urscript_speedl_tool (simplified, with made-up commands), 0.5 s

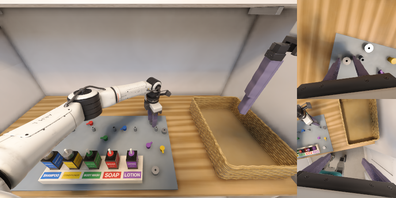R 277 169 169, 0 100 0, 94 0 -34, 128. L 22 537 479, -1 100 0, 40 1 -92, 50. Base. Head 20 37. Camera 562, 0 60 80, 100 0 0

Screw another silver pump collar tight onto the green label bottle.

right: speedl(in_tool([0.000, 0.000, 0.000, 0.00, 0.00, 0.00]), a=5)
right: rq_move(0)
left: speedl(in_tool([0.000, 0.000, 0.002, 0.00, 0.00, 0.00]), a=5)
left: rq_move(209)
set_base([0.000, 0.000, 0.000])
set_head([0.00, 0.00])
